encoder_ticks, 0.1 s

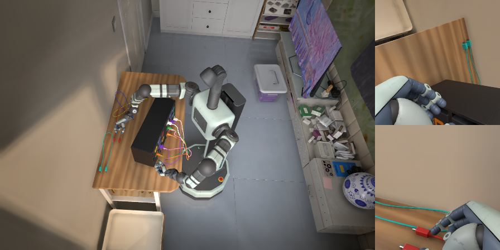R joints 100 22 -27 83 -55 34 26, 576 -356 51, 42 62 -66, 83 -56 0, 13, tips 13 21 104, 13 57 105, 5 36 62, -8 34 55. L joints 121 25 2 115 -49 -1 59, 467 62 187, 3 -100 8, -50 5 87, 24, tips 12 -21 104, 18 -58 106, 3 -57 105, -10 -58 102. Torso joints 713. Base. Camera 724 689 1658, -32 -45 -83, -85 52 5
3190,2302,1745,2997,1425,2435,2339,13,13,21,104,13,57,105,5,36,62,-8,34,55,3424,2327,2067,3360,1490,2033,2721,24,12,-21,104,18,-58,106,3,-57,105,-10,-58,102,713,0,0,2048

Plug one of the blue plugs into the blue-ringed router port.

3170,2289,1773,2975,1459,2442,2362,13,13,20,104,13,57,105,5,36,62,-8,34,56,3424,2327,2067,3360,1490,2032,2721,24,13,-21,104,18,-58,106,4,-57,105,-10,-58,102,713,0,0,2048
